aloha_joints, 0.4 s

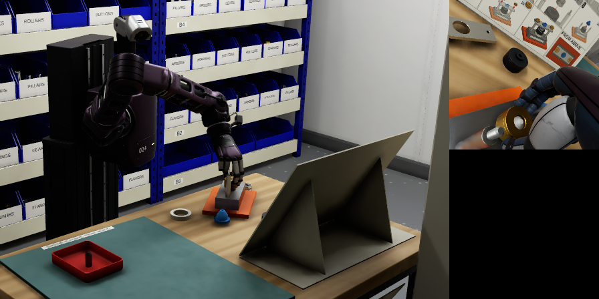R joints 143 35 -137 120 85 -74 113, 475 -180 74, 0 0 -100, 78 -63 0, 35, tips 12 14 104, 20 61 106, 5 61 105, -8 33 49, -18 33 44. Torso joints 505. Base. Camera 1176 -1876 759, -37 87 -31, 91 40 4
[2.492, 0.609, -2.394, 2.099, 1.483, -1.288, 1.967, 0.43, 0.012, 0.014, 0.104, 0.020, 0.061, 0.106, 0.005, 0.061, 0.105, -0.008, 0.033, 0.049, -0.018, 0.033, 0.044, 0.505, 0.000, 0.000, 0.000]

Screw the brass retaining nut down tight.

[2.352, 0.975, -2.176, 2.142, 1.385, -1.061, 1.091, 0.51, 0.012, 0.013, 0.104, 0.020, 0.067, 0.105, 0.005, 0.066, 0.105, -0.008, 0.034, 0.053, -0.018, 0.033, 0.048, 0.506, 0.000, 0.000, 0.000]
